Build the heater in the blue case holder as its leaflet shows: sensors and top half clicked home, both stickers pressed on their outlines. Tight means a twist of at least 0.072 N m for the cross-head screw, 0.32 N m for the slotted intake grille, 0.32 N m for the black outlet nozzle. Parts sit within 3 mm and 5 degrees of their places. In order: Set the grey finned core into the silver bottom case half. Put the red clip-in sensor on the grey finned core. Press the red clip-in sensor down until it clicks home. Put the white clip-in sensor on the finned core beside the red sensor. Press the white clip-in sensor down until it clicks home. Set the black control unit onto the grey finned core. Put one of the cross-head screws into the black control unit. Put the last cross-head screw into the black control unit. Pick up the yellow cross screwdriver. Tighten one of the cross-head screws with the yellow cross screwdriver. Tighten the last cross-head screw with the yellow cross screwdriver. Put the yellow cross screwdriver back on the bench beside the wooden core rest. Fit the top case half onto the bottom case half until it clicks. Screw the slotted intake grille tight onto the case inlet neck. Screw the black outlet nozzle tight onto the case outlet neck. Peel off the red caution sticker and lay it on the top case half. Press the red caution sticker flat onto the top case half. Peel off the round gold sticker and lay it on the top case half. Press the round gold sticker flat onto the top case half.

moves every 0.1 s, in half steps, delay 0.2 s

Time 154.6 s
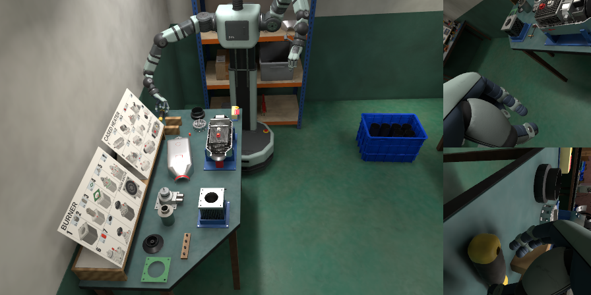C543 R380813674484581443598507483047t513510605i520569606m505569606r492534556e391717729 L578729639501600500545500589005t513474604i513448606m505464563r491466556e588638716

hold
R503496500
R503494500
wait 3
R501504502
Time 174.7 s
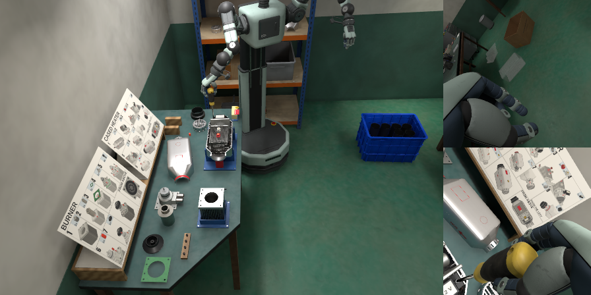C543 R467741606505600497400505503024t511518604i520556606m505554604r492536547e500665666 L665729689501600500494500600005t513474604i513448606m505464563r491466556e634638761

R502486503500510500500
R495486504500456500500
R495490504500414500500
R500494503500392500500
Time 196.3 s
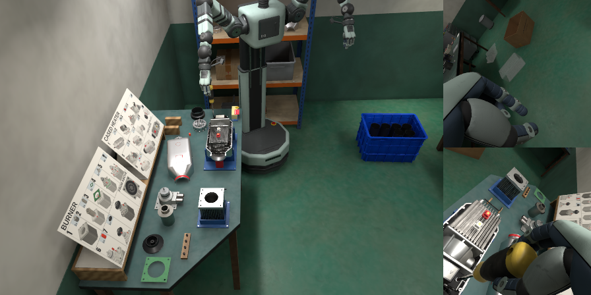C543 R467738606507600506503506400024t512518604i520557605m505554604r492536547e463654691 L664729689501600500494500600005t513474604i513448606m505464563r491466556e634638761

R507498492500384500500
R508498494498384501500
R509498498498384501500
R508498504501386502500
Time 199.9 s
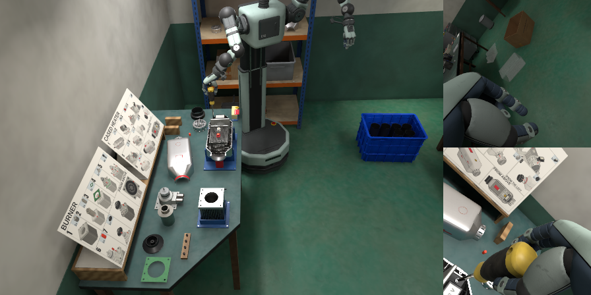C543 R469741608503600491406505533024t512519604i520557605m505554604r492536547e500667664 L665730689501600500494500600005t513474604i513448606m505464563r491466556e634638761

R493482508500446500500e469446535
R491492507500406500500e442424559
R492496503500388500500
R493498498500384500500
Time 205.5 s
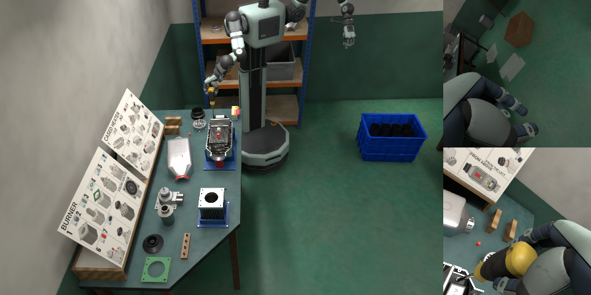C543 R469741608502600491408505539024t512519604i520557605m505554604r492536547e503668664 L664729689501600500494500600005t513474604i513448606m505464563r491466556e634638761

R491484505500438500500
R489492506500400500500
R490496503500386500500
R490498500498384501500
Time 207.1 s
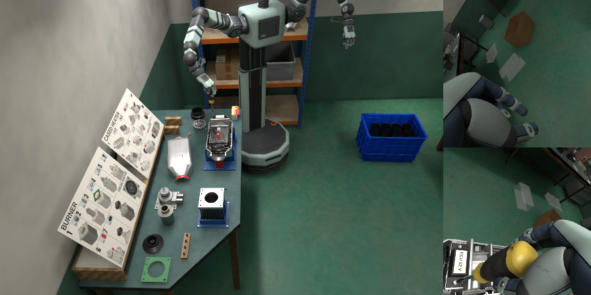C543 R468738603499600509587505451024t512519604i520557605m505554604r492536547e460671678 L664729689501600500494500600005t513474604i513448606m505464563r491466556e635638761

R499498508501446502500
R503496508
hold
hold
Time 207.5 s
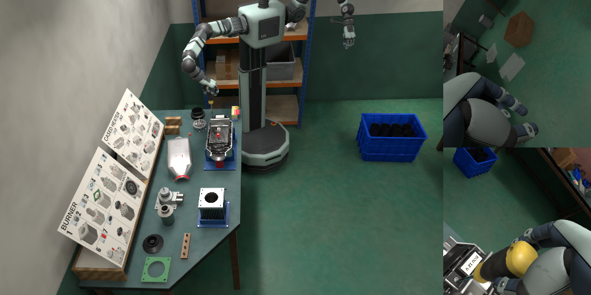C543 R468739603494600508600506495024t512519604i520557605m505554604r492536547e463683670 L664729689501600500494500600005t513474604i513448606m505464563r491466556e634638761

hold
R507502505
R511504507
hold
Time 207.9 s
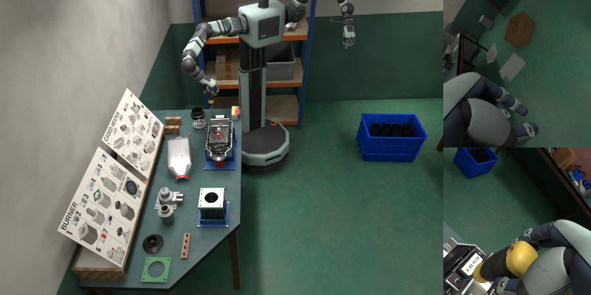C543 R469739604495600508600506494024t512519604i520557605m505554604r492536547e463682670 L664729689501600500494500600005t513474604i513448606m505464563r491466556e634638761

R504498505
R504500505
R502506503
R502508503
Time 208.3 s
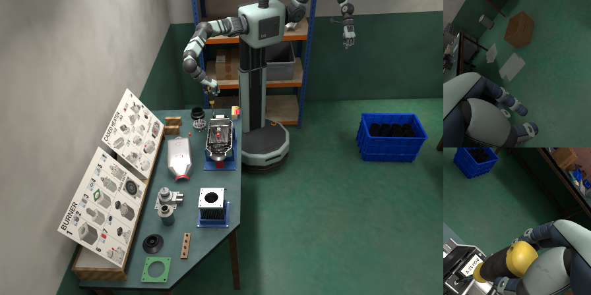C543 R470740604494600508600506494024t512519604i520557605m505554604r492536547e463682670 L664729689501600500494500600005t513474604i513448606m505464563r491466556e634638761

R500510503500508500500
R497506502500548500500
R496498501499592498500
R492498506499612498500
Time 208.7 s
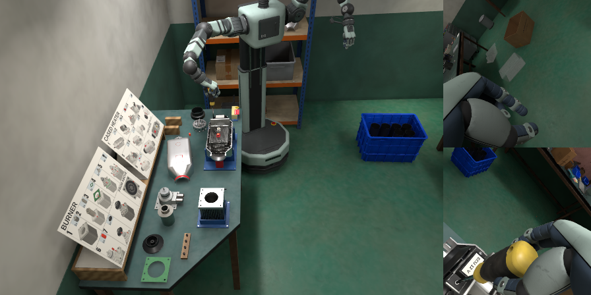C543 R470742604496600509598506480024t512519604i520557605m505554604r492536547e462679672 L664729689501600500494500600005t513474604i513448606m505464563r491466556e634638761

R491498507500616500500e483430565
R492500506500616500500e491444556
R492500506500616500500
R493500508500616500500
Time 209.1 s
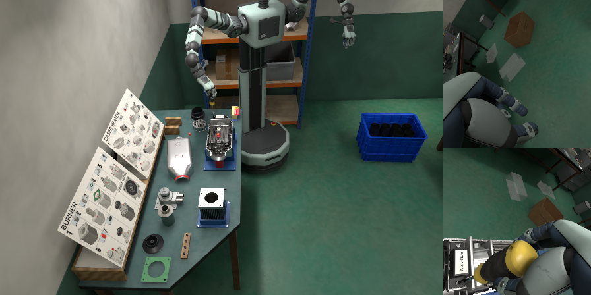C543 R468742605504600509549506413024t512519604i520557605m505554604r492536547e458663686 L664729689501600500494500600005t513474604i513448606m505464563r491466556e634638761

R496500508500616500500
R499498508500616500500
R500498510500616500500t503523494i498486496
R505498509500616500500
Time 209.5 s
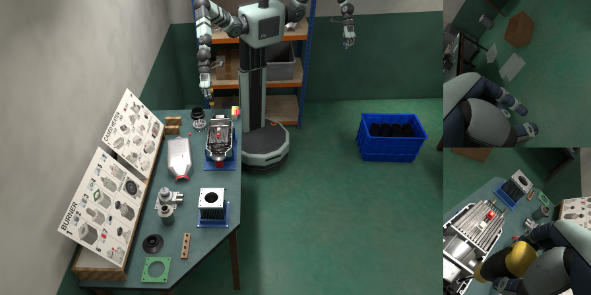C543 R466742606509600503465506407024t512519604i520557605m505554604r492536547e466654688 L664729689501600500494500600005t513474604i513448606m505464563r491466556e634638761

R507498509500616500500
R509498508500616500500
R509498508499616498500
R511500507499612498500
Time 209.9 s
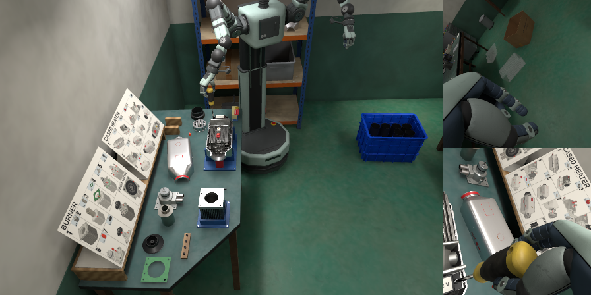C543 R467742607508600495406505466024t512519604i520557605m505554604r492536547e485655676 L664729689501600500494500600005t513474604i513448606m505464563r491466556e634638761

R511500507502604499500
R509502505502572499500
R507500502499530498500
R501500504
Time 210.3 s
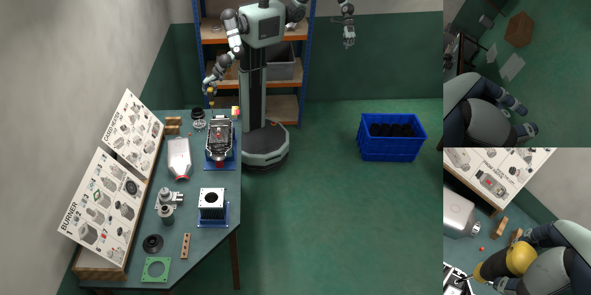C543 R468742608502600491407505537024t512519604i520557605m505554604r492536547e500668664 L665730689501600500494500600005t513474604i513448606m505464563r491466556e634638761

hold
hold
R500492500
R500480500500498500500e515492503
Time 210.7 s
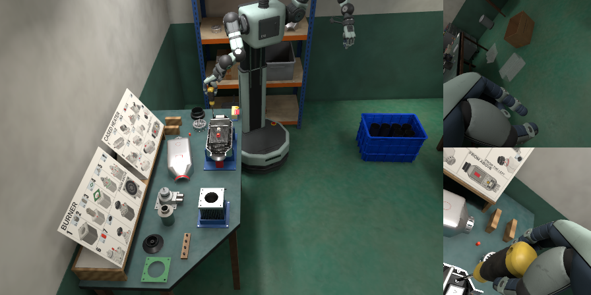C543 R469742608503600491408506539024t512519604i520557605m505554604r492536547e500669663 L664729689501600500494500600005t513474604i513448606m505464563r491466556e634638761

R496478501501466502500e490458526
R491486502501418502500e454426552
R491494502500390500500e431422567
R493498501499384498500e424440568
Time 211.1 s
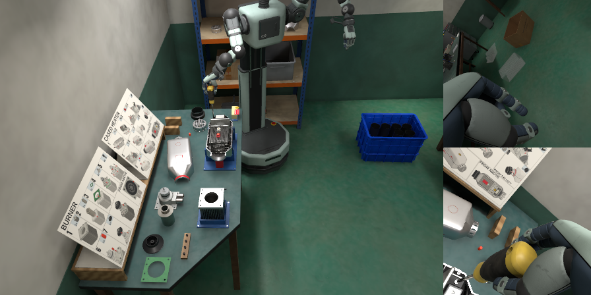C543 R468739607504600493401505512024t512519604i520557605m505554604r492536547e497660669 L665730689500600500494500600005t513474604i513448606m505464563r491466556e634638761

R495498497497384500500
R497500492498384501500
R498500491500384500500
R498500491500384500500
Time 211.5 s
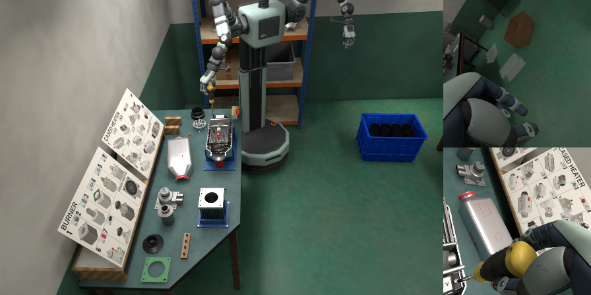C543 R467739607509600499427506432024t512519604i520557605m505554604r492536547e480650683 L664729689501600500494500600005t513474604i513448606m505464563r491466556e634638761

R499498493498382501500
R501498494498382501500t504523493
R505498496500382500500
R508498497500384500500
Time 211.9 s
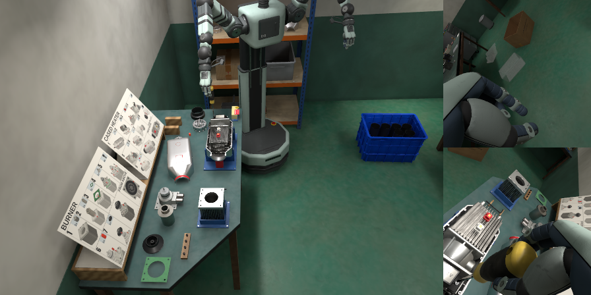C543 R467739605507600506505506400024t512519604i520557605m505554604r492536547e464655689 L664729689501600500494500600005t513474604i513448606m505464563r491466556e634638761

R508498497500384500500
R509498498500384500500
R510498503500384500500
R509498508498386501500
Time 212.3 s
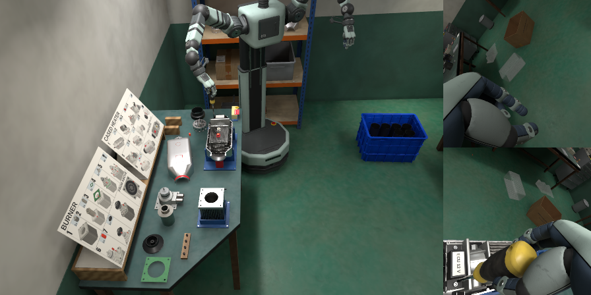C543 R469739604500600510580506440024t513519604i520557605m505554604r492536547e461668680 L664729689501600500494500600005t513474604i513448606m505464563r491466556e634638761

R503500510500420500500
R500498510500466500500
hold
R503494508500500500500
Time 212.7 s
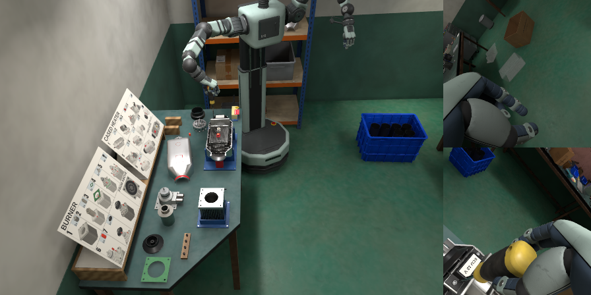C543 R469739604495600508600506495024t513519604i520557605m505553604r492536547e463682670 L664729689501600500494500600005t513474604i513448606m505464563r491466556e634638761

hold
hold
R498502501
R497504502
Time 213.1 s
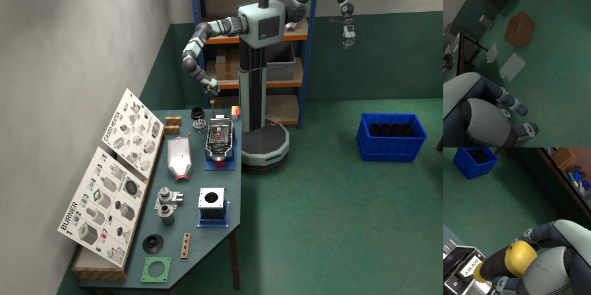C543 R470739604495600508600505495024t513518604i520557605m505554604r492536547e463683670 L664729689501600500494500600005t513474604i513448606m505464563r491466556e634638761

hold
R499498506
R501500504
R501506504
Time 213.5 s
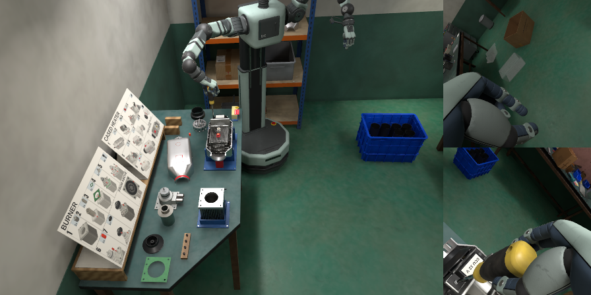C543 R469740604495600508600506495024t513518604i520557605m505554604r492536547e463683670 L664729689501600500494500600005t513474604i513448606m505464563r491466556e634638761

R502510503
R501510504500508500500
R500504503500546500500
R497502505500586500500t501523493m501492497e481416553
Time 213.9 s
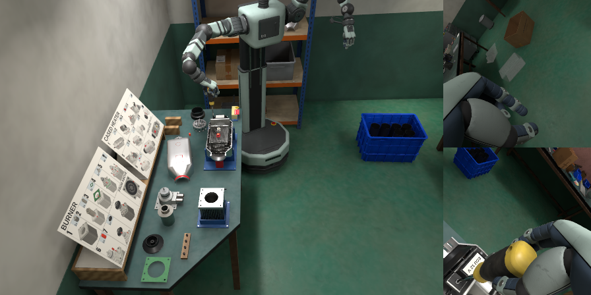C543 R469741604495600508600505492024t513518604i520557605m505553604r492536547e463684670 L664729689501600500494500600005t513474604i513448606m505464563r491466556e634638761

R493502508500610500500
R492502509500616500500
R492502509502618499500
R493502508502618499500
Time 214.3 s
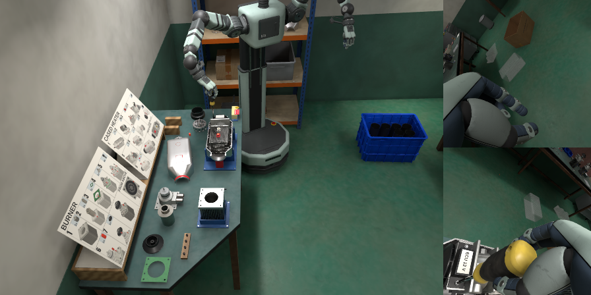C543 R468741605502600509569506427024t512519604i520557605m506554604r492536547e459666683 L664729690501600500494500600005t513474604i513448606m505464563r491466556e634638761

R496502508500616500500
R498500507500616500500
R500500510500616500500
R503500510500618500500t504523493
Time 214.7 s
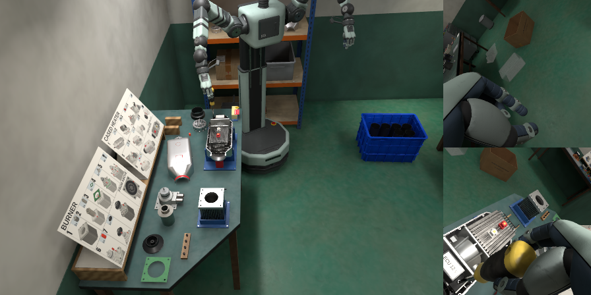C543 R467742606508600505488506401024t511519604i520557605m506554604r492536547e464655689 L664729689501600500494500600005t513474604i513448606m505464563r491466556e634638761

R505500509500618500500
R508500507502616499500
R509500505502616499500
R509500505500618500500
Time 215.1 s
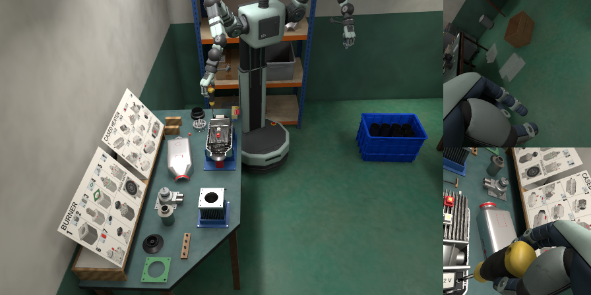C543 R467742607509600497417506445024t512519604i520557605m506554604r492536547e482652680 L664729689501600500494500600005t513474604i513448606m505464563r491466556e634638761

R509500505499614498500
R508500504499608498500
R510500503500576497500
R508500501499532498500
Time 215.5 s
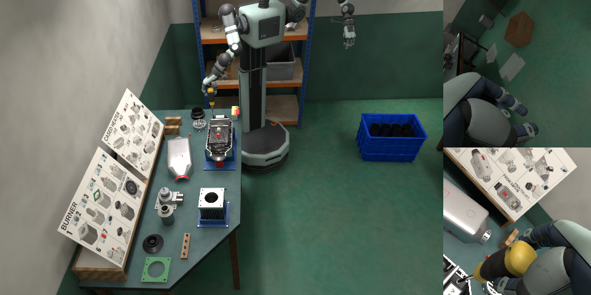C543 R468742608503600491403505526024t512519604i520557605m506554604r492536547e499665666 L665729689501600500494500600005t513474604i513448606m505464563r491466556e634638761

Rt505523493m499491496
hold
hold
hold
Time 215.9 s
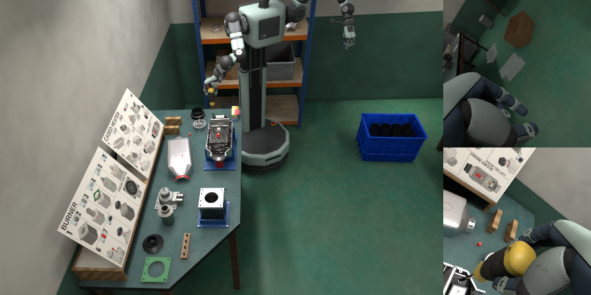C543 R469742607502600491408505539024t513519604i520557605m506554604r492536547e502669663 L664729689501600500494500600005t513474604i513448606m505464563r491466556e634638761

hold
R498500501
hold
hold
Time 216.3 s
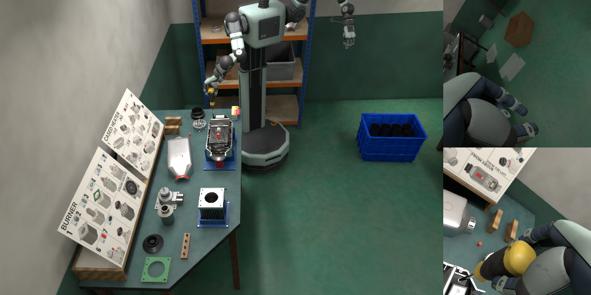C543 R469742607502600491408505539024t514518604i520557605m506554604r492536547e502669663 L665729689501600500494500600005t513474604i513448606m505464563r491466556e634638761

hold
R500488503
R500478503502492499500
R494480502500454500500
R492490503500414500500e449422555
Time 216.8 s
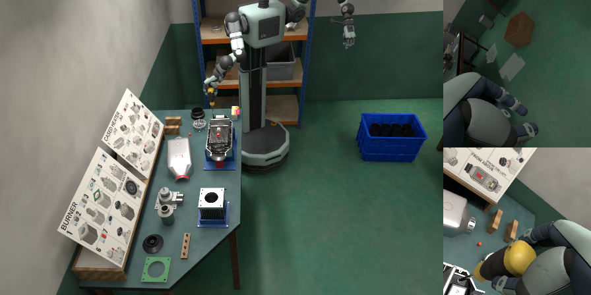C543 R469740607502600491408506538024t514519604i520557606m506554604r492536547e502668664 L664729689501600500494500600005t513474604i513448606m505464563r491466556e634638761

R492496503500392500500t502523493
R492498503498384501500
R494498499497384500500
R496500495500384500500
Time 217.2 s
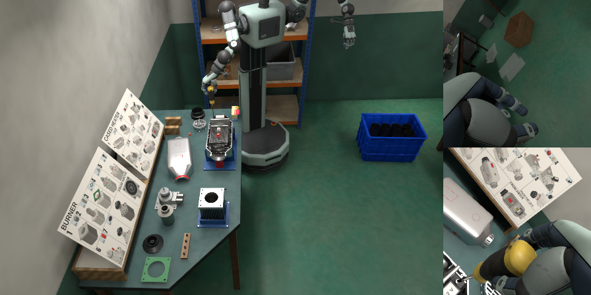C543 R468739607507600495403506475024t514519604i520557606m506554604r492536547e489653677 L664729689501600500494500600005t513474604i513448606m505464563r491466556e634638761

R497500492500384500500
R497498492500384500500
R496498495498384501500
R499498496498382501500
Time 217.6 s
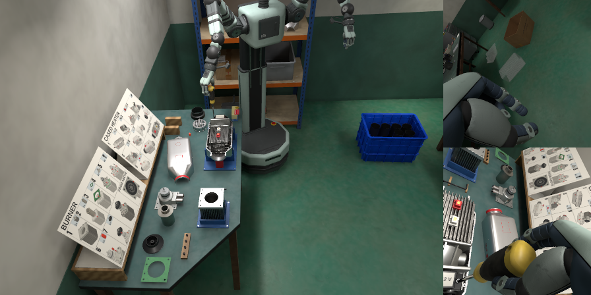C543 R468739606510600503457507410024t513519604i520557606m506554604r492536547e470651688 L664729689501600500494500600005t513474604i513448606m505464563r491466556e634638761

R502498496500382500500
R503498498500384500500
R504500499500384500500t501523493
R506498501498384501500
